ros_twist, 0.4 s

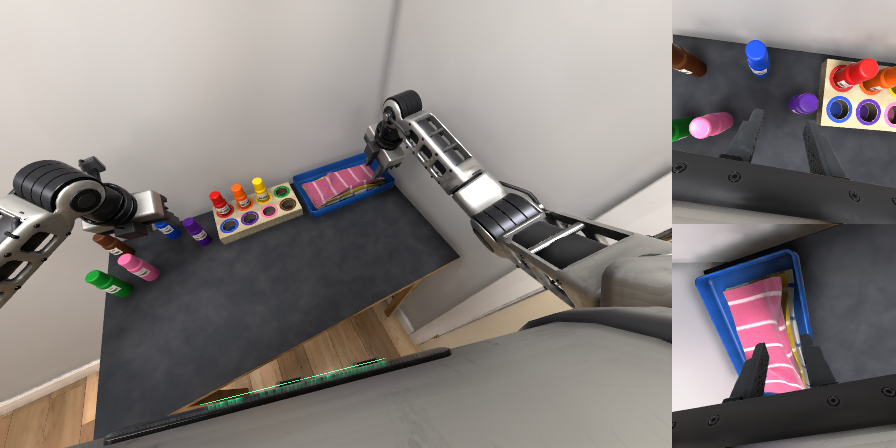R 580 -223 875, 28 7 -96, -93 -24 -29, 36. L 469 307 905, 39 6 -92, 14 -99 0, 46. Base. Head -12 55. Camera 111 -15 1313, 56 -12 -82, -21 -98 0

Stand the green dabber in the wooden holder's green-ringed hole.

right_twist: {linear: {x: 0.000, y: 0.000, z: 0.000}, angular: {x: 0.00, y: 0.00, z: 0.00}}
right_gripper: {position: 0.036}
left_twist: {linear: {x: -0.102, y: 0.167, z: -0.014}, angular: {x: 0.00, y: 0.00, z: 0.00}}
left_gripper: {position: 0.046}
cmd_vel: {linear: {x: 0.000, y: 0.000}, angular: {z: 0.000}}
head: {pan: 0.00, tilt: 0.00}
